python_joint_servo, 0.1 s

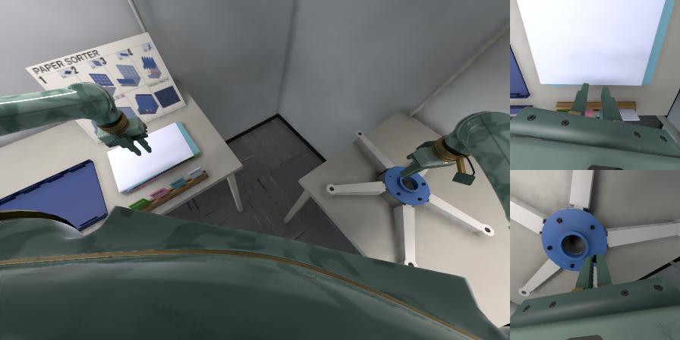R joints 33 52 -25 88 97 -118 -145, 455 -432 117, -1 0 -100, -32 95 1, 8. L joints 68 82 -87 107 102 -80 -98, 366 454 128, 0 0 -100, 53 -85 0, 24. Torso joints 380. Base. Camera 114 12 617, 45 9 -89, 19 -98 0
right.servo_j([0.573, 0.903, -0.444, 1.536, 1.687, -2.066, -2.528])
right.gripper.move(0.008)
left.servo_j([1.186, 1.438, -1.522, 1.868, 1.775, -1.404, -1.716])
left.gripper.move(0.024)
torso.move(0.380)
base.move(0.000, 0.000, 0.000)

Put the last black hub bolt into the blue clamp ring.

right.servo_j([0.537, 0.871, -0.432, 1.500, 1.607, -1.996, -2.679])
right.gripper.move(0.000)
